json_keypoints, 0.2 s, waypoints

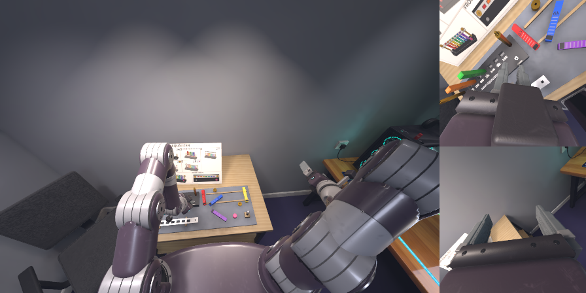R 374 -451 407, 87 -28 -41, -44 -80 -40, 94. L 426 133 120, 51 -16 -84, -74 -59 -34, 22. Base. Camera 24 -8 933, 72 -6 -70, -9 -100 0
{"right": {"points": [269.6, -417.5, 455.8, 399.3, -405.0, 429.7, 348.8, -496.4, 384.0]}, "left": {"points": [364.6, 152.2, 221.6, 410.9, 121.0, 113.4, 441.6, 145.4, 127.4]}, "base": [0.0, 0.0, 0.000]}

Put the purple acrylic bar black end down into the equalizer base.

{"right": {"points": [269.2, -418.0, 455.7, 398.9, -405.4, 429.7, 348.5, -496.8, 383.9]}, "left": {"points": [364.8, 117.9, 225.4, 393.7, 91.4, 110.1, 429.7, 107.9, 122.8]}, "base": [-0.1, 0.1, 0.000]}
